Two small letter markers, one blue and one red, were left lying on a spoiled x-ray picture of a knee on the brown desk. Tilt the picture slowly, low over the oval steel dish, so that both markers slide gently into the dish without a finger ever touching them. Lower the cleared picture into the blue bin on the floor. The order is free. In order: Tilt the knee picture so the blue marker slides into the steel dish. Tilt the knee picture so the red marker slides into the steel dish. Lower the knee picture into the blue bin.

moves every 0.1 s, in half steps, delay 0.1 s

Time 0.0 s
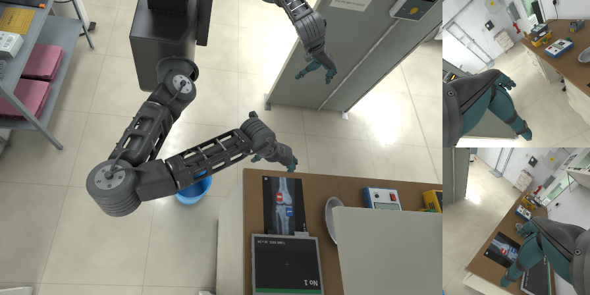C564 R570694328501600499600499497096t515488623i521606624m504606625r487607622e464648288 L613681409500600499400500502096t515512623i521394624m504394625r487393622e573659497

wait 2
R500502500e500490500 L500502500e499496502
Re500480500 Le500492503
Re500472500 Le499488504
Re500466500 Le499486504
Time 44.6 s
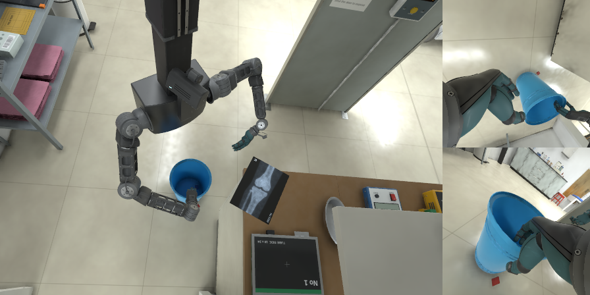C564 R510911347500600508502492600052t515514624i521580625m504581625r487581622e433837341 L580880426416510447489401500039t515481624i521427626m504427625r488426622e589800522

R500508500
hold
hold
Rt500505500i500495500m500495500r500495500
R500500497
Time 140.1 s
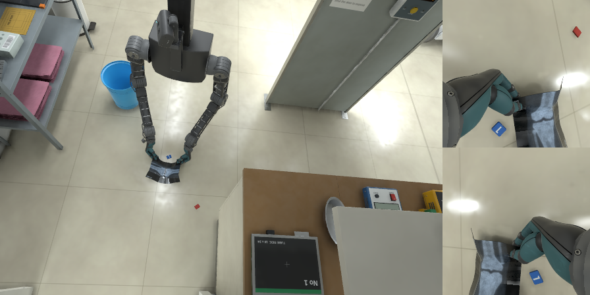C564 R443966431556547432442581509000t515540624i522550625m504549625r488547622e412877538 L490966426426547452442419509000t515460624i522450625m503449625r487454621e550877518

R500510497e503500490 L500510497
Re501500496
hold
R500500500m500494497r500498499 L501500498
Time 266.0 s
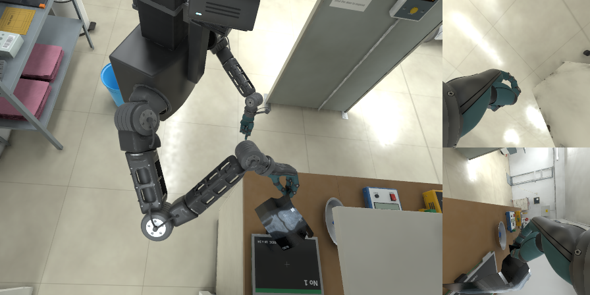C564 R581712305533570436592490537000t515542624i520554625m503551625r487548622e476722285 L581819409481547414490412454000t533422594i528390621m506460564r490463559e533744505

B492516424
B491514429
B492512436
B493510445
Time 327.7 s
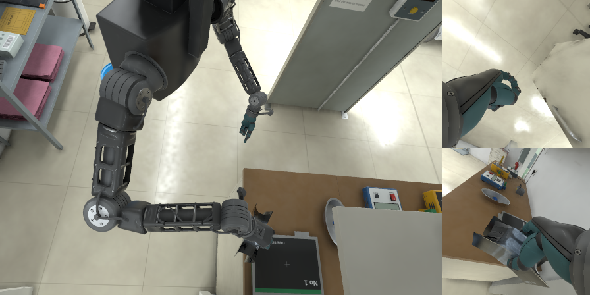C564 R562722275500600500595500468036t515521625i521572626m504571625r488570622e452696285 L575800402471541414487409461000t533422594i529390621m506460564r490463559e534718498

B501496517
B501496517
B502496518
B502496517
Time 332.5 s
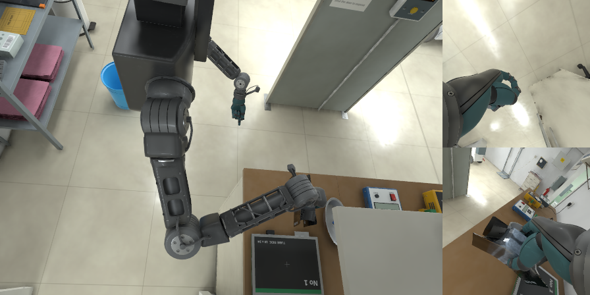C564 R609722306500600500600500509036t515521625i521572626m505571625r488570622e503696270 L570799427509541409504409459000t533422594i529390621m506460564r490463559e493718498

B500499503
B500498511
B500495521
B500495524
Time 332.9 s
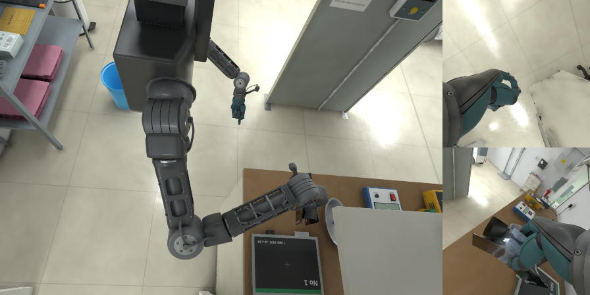C564 R610722307500600500599500511036t515521625i521572626m505571625r488570622e505696270 L569799427510541410505409459000t533422594i529390621m506460564r490463559e492718498

B500497515
hold
hold
hold
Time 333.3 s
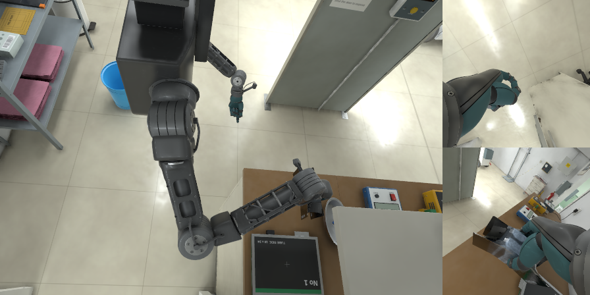C564 R614722312500600500599500515036t515521625i521572626m505571625r488570622e511696270 L567799430514541410507409459000t533422594i529390621m506460564r490463559e487718497

hold
hold
R504500498
R508500496
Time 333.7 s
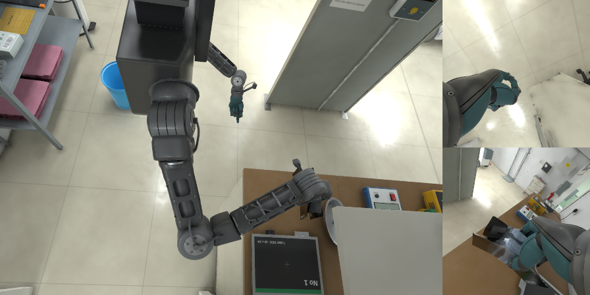C564 R614722311500600500599500515036t515521625i521572626m505571625r488570622e510696270 L567799430514541410507409459000t533422594i529390621m506460564r490463559e487718497

R516500492
R524502488
R533502482498500499500
R543502480498500496500
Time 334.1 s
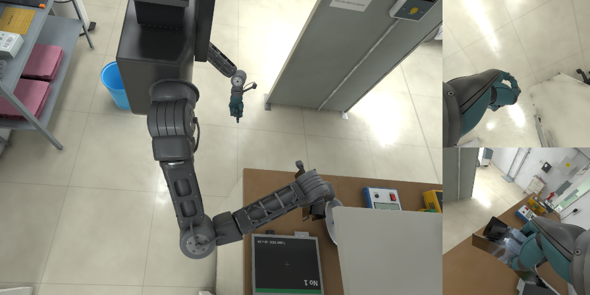C564 R617722310499600500599501515036t515521625i521572626m505571625r488570622e512696270 L567799430514541410507409459000t533422594i529390621m506460564r490463559e487718497

R548502476496500492500
R552502474494502491500
R552500474493502490500
R552500474492502487500
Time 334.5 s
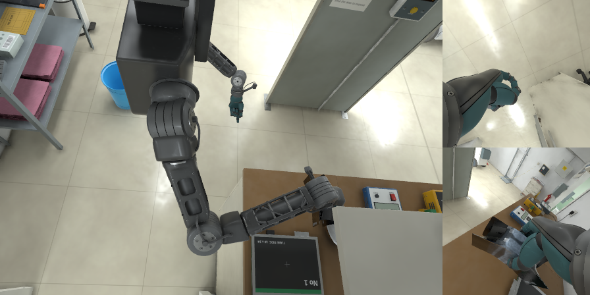C564 R627723304504600497599496515036t515521625i521572626m505571625r488570622e519696273 L567799430514541410507409459000t533422594i529390621m506460564r490463559e487718497

R552502474491502486500
R550502473489502484500
R549502474489502482500
R546504475488502479500
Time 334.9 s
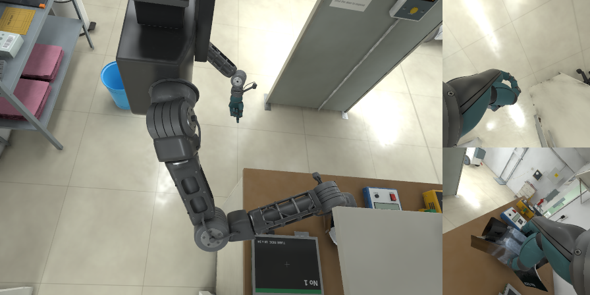C564 R638723298514598490598487514036t515521625i521572626m505571625r488570622e523697276 L567799430514541410507409459000t533422594i529390621m506460564r490463559e487718497

R544510478487502478500
R542512481486502479500
R537520480487502480500
R533526482490502483500
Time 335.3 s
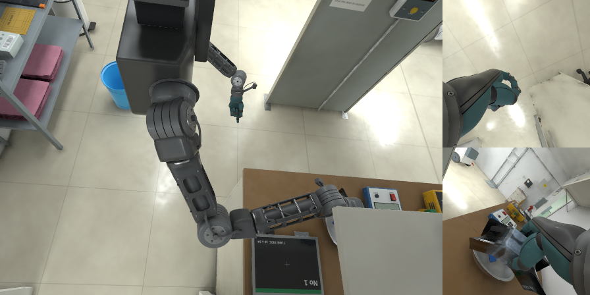C564 R647724294526595482596476515036t515521625i521572626m505571625r488570622e524698278 L567799430514541410507409459000t533422594i529390621m506460564r490463559e487718497

R527534488493502490500
R520538490496502495500
R512538494t501509498m499498499r500498499
R505536496
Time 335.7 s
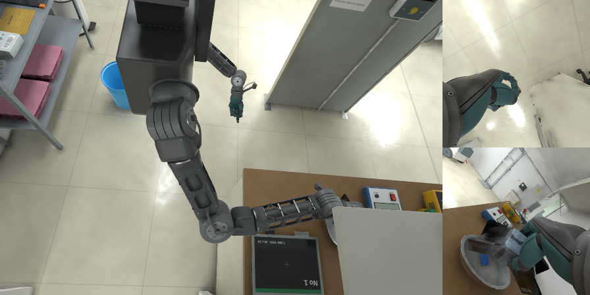C564 R653732291534591477594469515036t515521625i521572626m505571625r488570622e525701282 L567799430514541410507409459000t533422594i529390621m506460564r490463559e487718497

R503532500
R502526501
R500520500m500498500r501500500
R498516499
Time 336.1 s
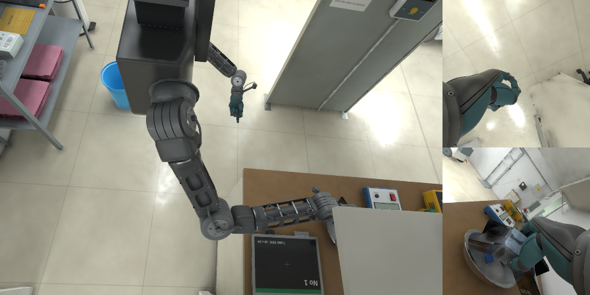C564 R654738291534591477594469515036t515521624i521572626m504571625r488570621e525703284 L567799430514541410507409459000t533422594i529390621m506460564r490463559e487718497

R500512497
R500508500
hold
hold
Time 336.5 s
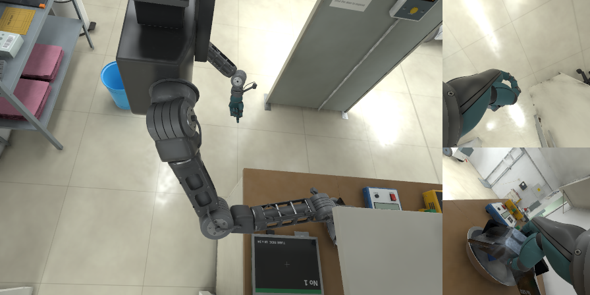C564 R654740290534591477594469515036t515521624i521572626m504571625r488570621e525703284 L567799430514541410507409459000t533422594i529390621m506460564r490463559e487718497

hold
R498502499500500497500
R498504499501498496500
R497508500500498493500
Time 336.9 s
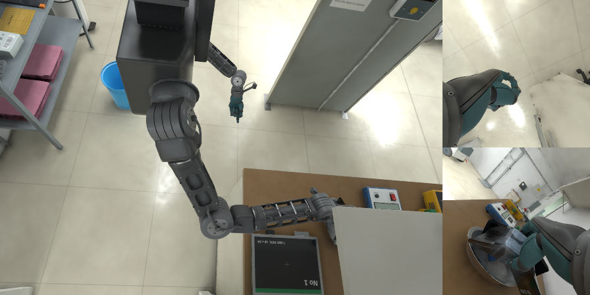C564 R654740290534591476594468515036t515521624i521572626m504571625r488570621e525703284 L567799430514541410507409459000t533422594i529390621m506460564r490463559e487718497

R497506500500498493500
R497506500500498493500
R498506499500498493500
R498504499
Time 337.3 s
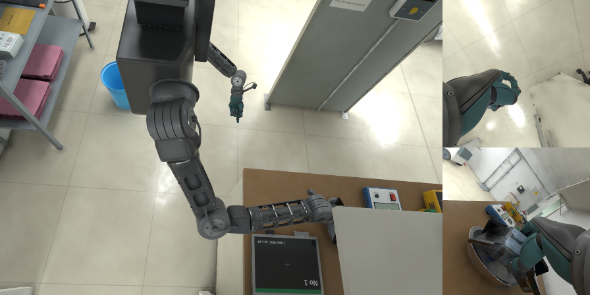C564 R653741290540589477592463516036t515521624i521572626m504571625r488570621e522705284 L567799430514541410507409459000t533422594i529390621m506460564r490463559e487718497

R499502502500500497500
R500502500500500497500
R500502500
hold
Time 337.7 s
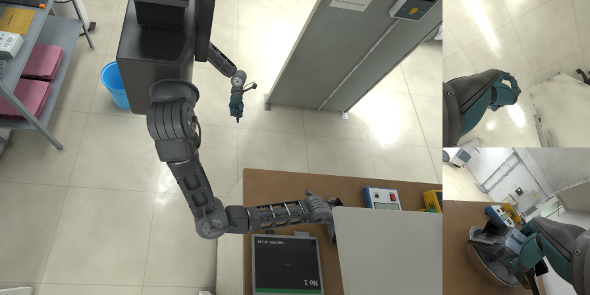C564 R653742290542588477591461517036t515521624i521572626m504571625r488570621e522706284 L567799430514541410507409459000t533422594i529390621m506460564r490463559e487718497

hold
hold
Rt500505500i500497500m500499500
Rt500501500i500499500m500499500
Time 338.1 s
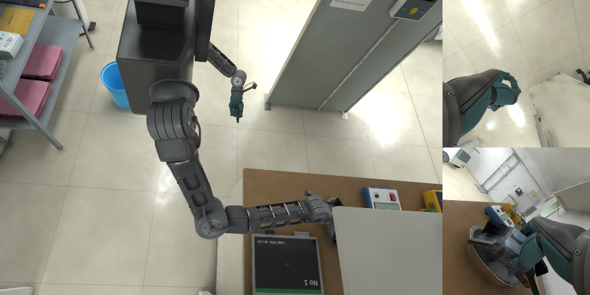C564 R653742290542588477591461517036t515521624i521572626m504571625r488570621e522706284 L567799430514541410507409459000t533422594i529390621m506460564r490463559e487718497

Rt500498500i500502500m500502500r500502500
Rt500498500i500503500m500503500r500503500
hold
Ri500501500
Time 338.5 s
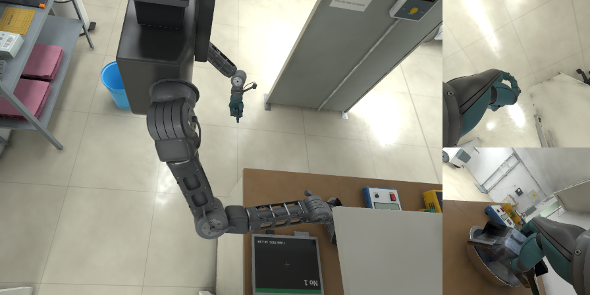C564 R653742290542588477591461517041t515519624i521575626m504574625r488572621e522706284 L567799430514541410507409459000t533422594i529390621m506460564r490463559e487718497

hold
hold
Rt500504500i500496500m500497500r499498500
Rt500506500i500493500m500495500r499496500
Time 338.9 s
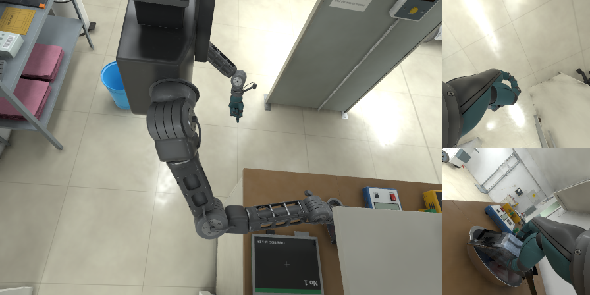C564 R653742290542588477590461517042t515518625i521575626m504575625r488573621e522706284 L567799430514541410507409459000t533422594i529390621m506460564r490463559e487718497

Rt500506500m500495500
Rt500499500i500500499m500495500r500496500
Rm500495500r500496500
Rm500495500r500496500
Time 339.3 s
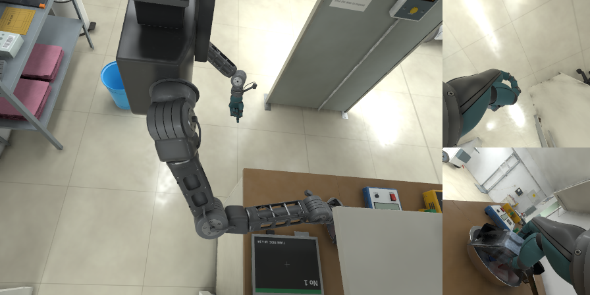C564 R653742290542588477590461517032t515522625i521570625m504569625r488569621e522706284 L567799430514541410507409459000t533422594i529390621m506460564r490463559e487718497

Rt500499500m500495500r500496500
Rm500495500r500496500
Rm500494500r500496500
Rm500494500r500496500
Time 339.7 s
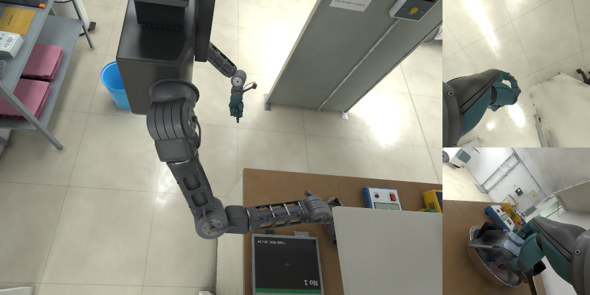C564 R653742290542588477591461517033t515520625i521572625m504562626r488564621e522706284 L567799430514541410507409459000t533422594i529390621m506460564r490463559e487718497

Rm500494500r500496500
Rm500494500r500496500
Rm500494500r500496500
Rt500503499i500501500m500496499r500498500
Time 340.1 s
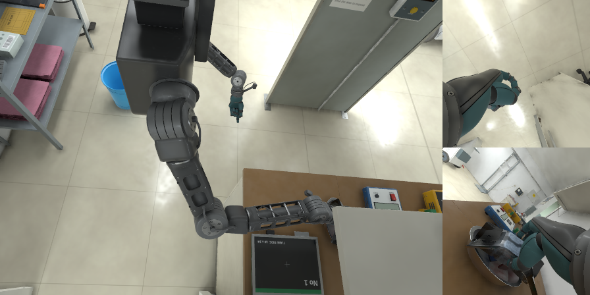C564 R653742290542588477591461517029t515520625i521572625m504555626r488559621e522706284 L567799430514541410507409459000t533422594i529390621m506460564r490463559e487718497

Rt500509499i500497500m500498499
Rt501514497i500494499m500498498
Rt501516497i500492499m501498498
Rt501513497i500493499m501496499r500499500
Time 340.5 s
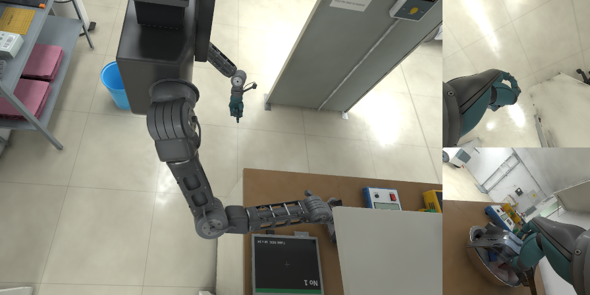C564 R653742290542588477591461517019t515527624i521570625m504552625r488557621e522706284 L567799430514541410507409459000t533422594i529390621m506460564r490463559e487718497

Ri500495499
Rt500505499i500496499m500496499r500498500
Ri500496499m500495498r500497500
Rt500504499i500497500
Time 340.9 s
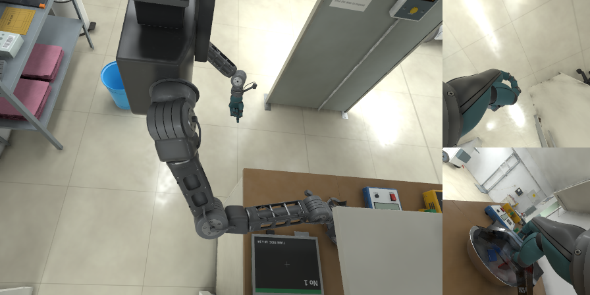C564 R653742290542588477591461517003t516539621i521562623m505550624r488556621e522706284 L567799430514541410507409459000t533422594i529390621m506460564r490463559e487718497

R500498500m500495498r500497500
R500496500t500505499m500495498
R500492500t500506499i500498500m500494498r500498500
R498488499
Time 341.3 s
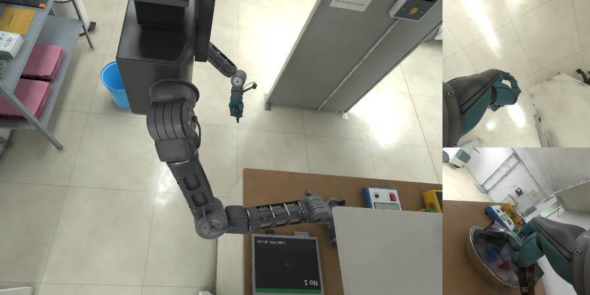C564 R653742290542588477591461517001t516539622i521561624m504549625r488553621e522705284 L567799430514541410507409459000t533422594i529390621m506460564r490463559e487718497

R498482499i500497500m501493498r500498500
R498478499t500507498i500496499m501492497r500498500
R500474500r500498500
R500470500r500498500
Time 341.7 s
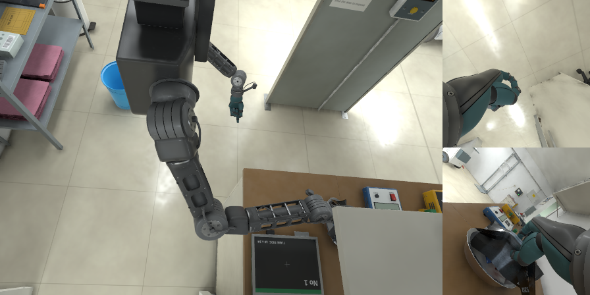C564 R653738290542588477590461517000t517539622i521560624m504548626r488551621e521704283 L567799430514541410507409459000t533422594i529390621m506460564r490463559e487718497

R497466500t499508498
R497464500
R497466500
R500466500
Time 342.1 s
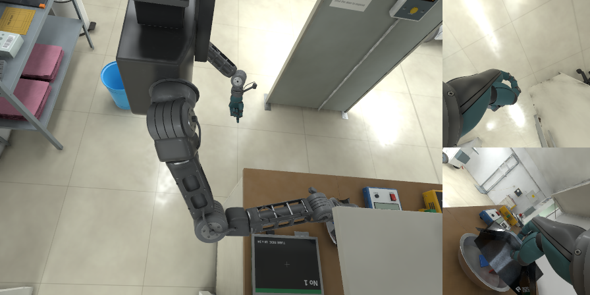C564 R652732290542588477591461517000t517540623i521559624m504548626r488549621e521703281 L567799430514541410507409459000t533422594i529390621m506460564r490463559e487718497

R500468500
R500470500
R497478500i500498500m501492495
R497486500
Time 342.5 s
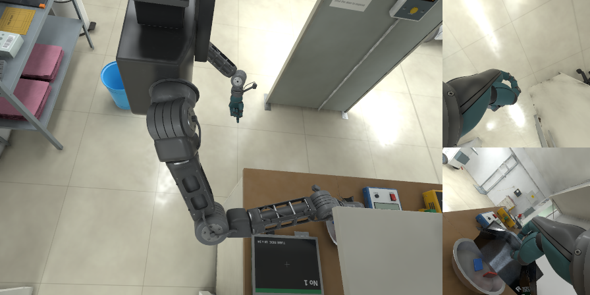C564 R652725290542588477591461517000t517540623i521559624m504548626r488549621e522701279 L567799430514541410507409459000t533422594i529390621m506460564r490463559e487718497

R500494500
hold
hold
hold
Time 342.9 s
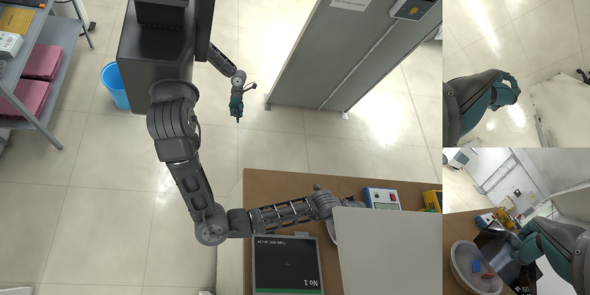C564 R652723290542588477590461517000t517540623i521560624m506548626r488549621e522701279 L567799430514541410507409459000t533422594i529390621m506460564r490463559e487718497

R496496505499498502500
R493488510498498506500 L502498504
R486478519494498511500 L502496507500498500500
R477470530494496515500m499491495 L503494510500496500500
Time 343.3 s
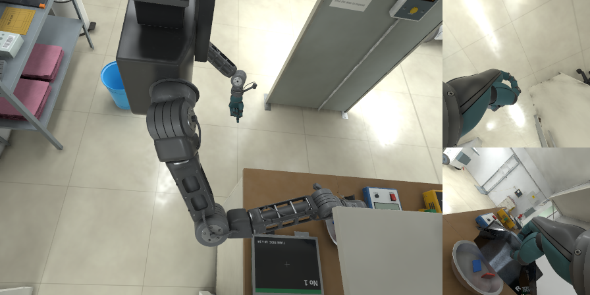C564 R651722291540589477591463518000t517540623i521560624m506548626r488549621e523700278 L567799430514541410507409459000t533422594i529390621m506460564r490463559e487717497

R465464544490494523500 L503492512500496500500
R455458554490492530500 L505490514500494500500
R444458561491490538500 L507488518500494500500
R434462561494488545500 L504488518500494500500
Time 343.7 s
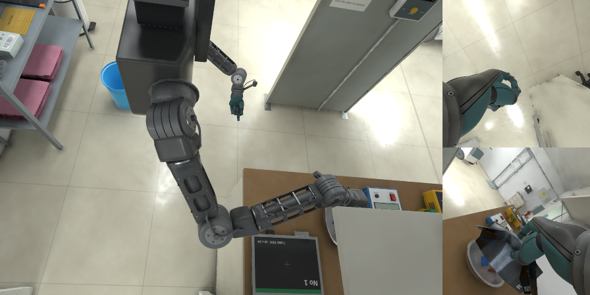C564 R643714301526593472595481524000t516540623i521560624m503547626r488549621e527695277 L568797433517541411508409459000t533422594i529390621m506460564r490463559e486716499

R426472559498484549500 L506486519500492500500
R419480555503478550500i500499500m502491494 L507486518500492500500
R414496545508472549500 L506488519500492500500
R411506536514466545500 L506488519500494500500
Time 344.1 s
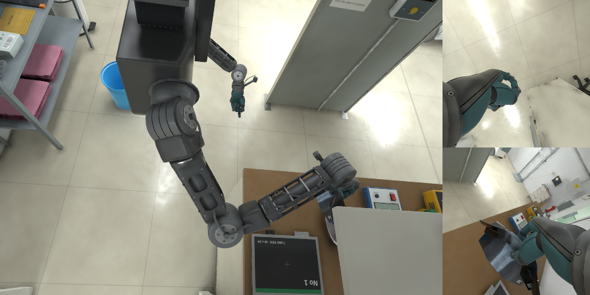C564 R629710311501596473594509533000t516540623i521560624m502547626r488549621e531692277 L570795436521541412510409460000t533422594i529390621m506460564r490463559e485715501

R412518524518462539500 L506488519500494500500
R415522517520458533500 L506488519500492500500
R421526508519456524500 L504488518500492500500
R428526506518454516500 L506488519500492500500
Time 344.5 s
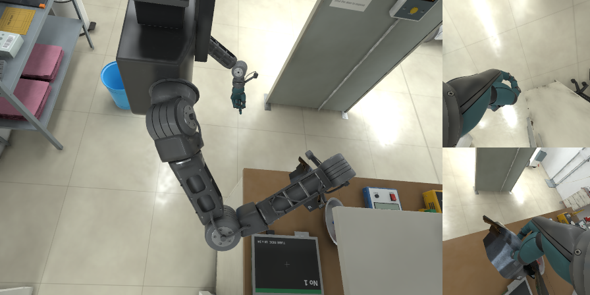C564 R610712318480596480577528558000t516540623i521560625m502547625r488549621e528692275 L571792440526541413512409460000t533422594i529390621m506460564r490463559e484714503

R435524504517454510500 L507486518500494500500
R440520503515454506500 L507488518500494500500
R446518499512454504500 L506488519500492500500
R448516499510452503500 L506488519500492500500
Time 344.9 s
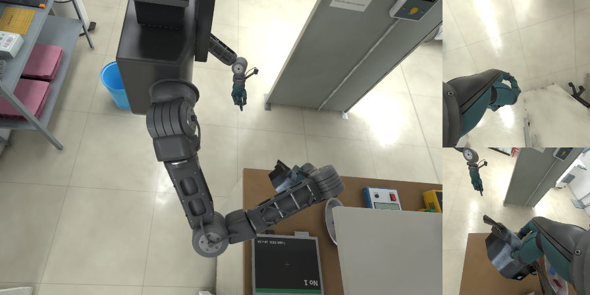C564 R596717319478596484551525582000t516540623i521560625m502547625r488549621e520693271 L572790444530542414514409461000t533422594i529390621m506460564r490463559e482712504

R451514498507452500500t498508497i500498499m503490494 L504486518500492500500
R454510498506454499500 L507486518500492500500
R454508498504456498500 L506488519500494500500
R457508498505456496500 L506488519500494500500
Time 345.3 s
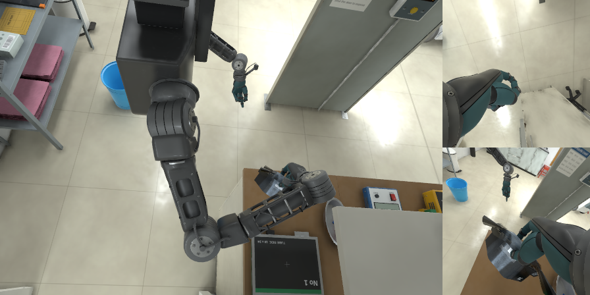C564 R585720319484597483516520597000t516540623i521560624m503547625r488549621e513692267 L574787448535542416516409462000t533422594i529390621m506460564r490463559e481710507

R458508499504454495500 L506488519500492500500
R460506500501454496500 L506488519500492500500
R460504500501454496500 L506488519500494500500
R463502500499456494500 L507486520500494500500
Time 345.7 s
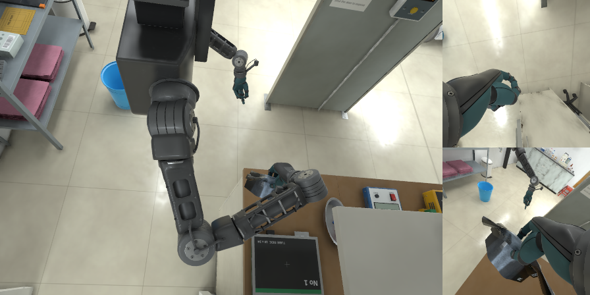C564 R577722318494598481485518597000t516540623i521560624m503547625r488549621e510690265 L575784452539542418518409463000t533422594i529390621m506460564r490463559e480709508

R464502498498456493500e489480484 L507486518500492500500
R464502498498456493500e491464476 L505488516500492500500
R464500498498456493500e491464478 L506488519500492500500
R466498499497456490500 L506488519500494500500
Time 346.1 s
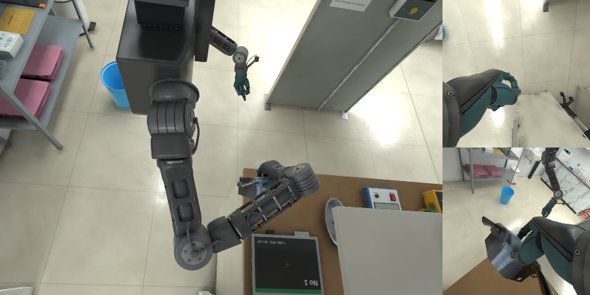C564 R571722318504598479460521589000t516540623i521560624m503547625r488549621e508686262 L577782456543542420520409464000t533422594i529390621m506460564r490463559e479708509

R466498502497456490500 L506486519500494500500
R467498500494458491500 L507488518500492500500
R468498499493460492500 L505488516500492500500
R473498500495464494500 L504490515500494500500
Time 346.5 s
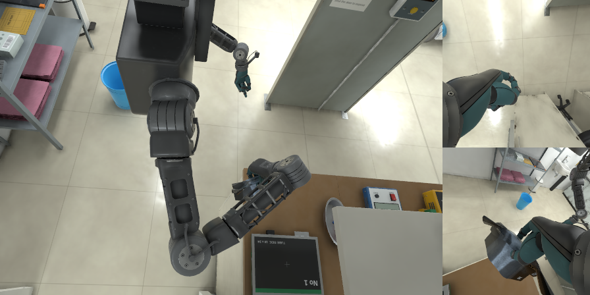C564 R564721318517596480436526572000t516540623i521560624m503547625r488549621e506681259 L578779460547542422522409465000t533422594i529390621m506460564r490463559e478706511

R478498499496470492500 L505492514500496500500
R483498500498476493500 L504494511500496500500
R488500499498484496500 L502494507
R493500500498490499500 L500496503500498500500
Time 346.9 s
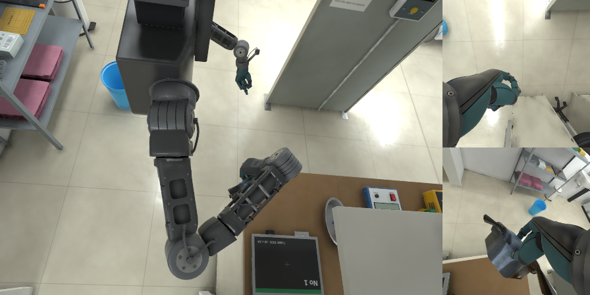C564 R559721318527594482422533554000t516540623i521560624m503547625r488549621e504677257 L579777463550542424523409466000t533422594i529390621m506460564r490463559e477705512

R497500500498496499500
L502500501
hold
hold
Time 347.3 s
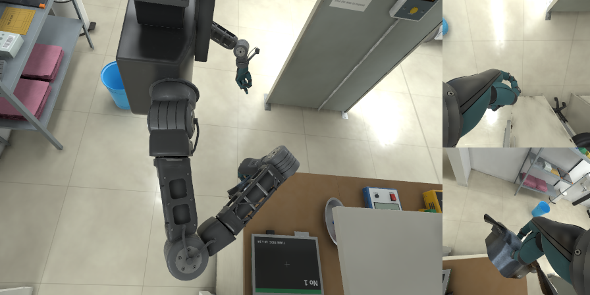C564 R559721318528594482421534551000t516540623i521560624m503547625r488549621e504677257 L579777463550541424523409466000t533422594i529390621m506460564r490463559e477705512

L500500500
B500501497
B500502493
B500504487
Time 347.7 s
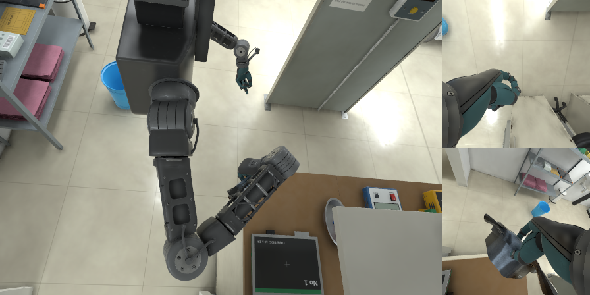C564 R558721318528594481421534552000t516540623i521560624m503547625r488549621e503677257 L580777463550541424523409466000t533422594i529390621m506460564r490463559e478705512

B500507482
B500509477
B500511472
B500513466
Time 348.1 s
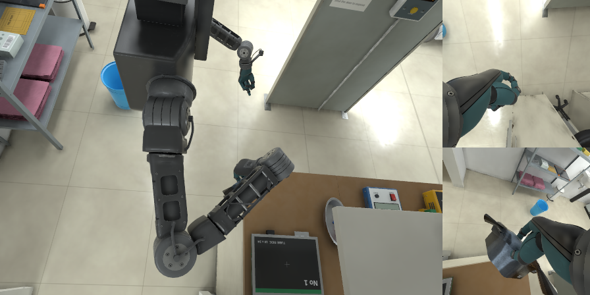C564 R554721317527594480424534556000t516540623i521560624m503547625r488549621e497677259 L583777460546542421521409464000t533422594i529390621m506460564r490463559e483705514

B500516461
B499519456
B498522451
B497525447
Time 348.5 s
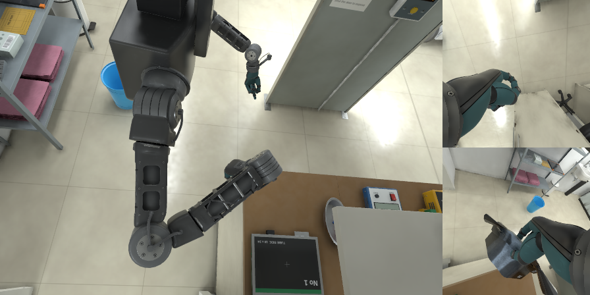C564 R545721316525594477431534564000t516540623i521560624m503547625r488549621e483677264 L590777455537541417517409462000t533422594i529390621m506460564r490463559e496705519

B495528443
Rt497508497m502491495 B493532438
B492535434
B489538431
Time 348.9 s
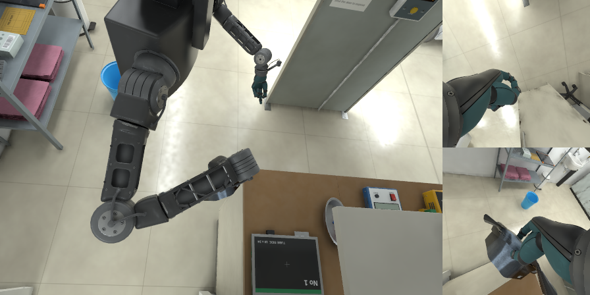C564 R527721319520594473445534576000t515540623i521560624m503547625r488549621e454677282 L598777447520542411510409460000t533422594i529390621m506460564r490463559e521705529

B486540428
B482543424
B478546421
B474548418
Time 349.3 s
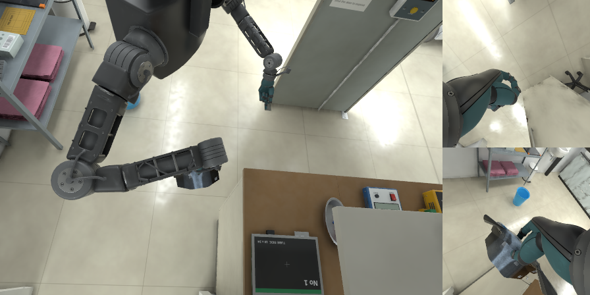C564 R508721328514594469460534585000t515540623i521560624m502547625r488549621e433677301 L602777440503541409502409459000t533422594i529390621m506460564r490463559e538705535

B470549416
B466549414
B461549412
B456549411
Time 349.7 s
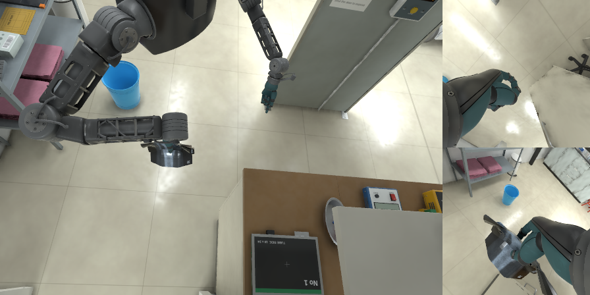C564 R483721348507594467481534592000t515540623i521560624m502547625r488549621e404677339 L600777435481541411492409459000t533422594i529390621m506460564r490463559e561705541

B452547410
B448544409
B445541408
B442538408
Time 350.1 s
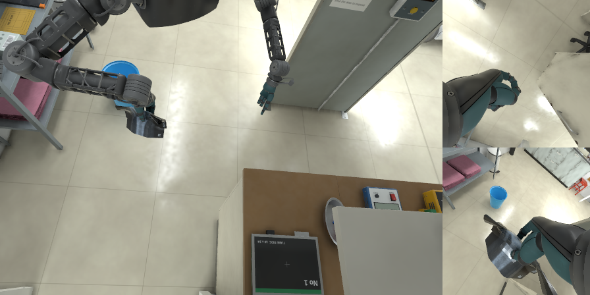C564 R451721384497594466509534594000t515540623i521560624m502547625r488549621e372677405 L589777433456541420480409463000t533422594i529390621m506460564r490463559e585705546

B440534409
B439530409
B438525410
B438520411
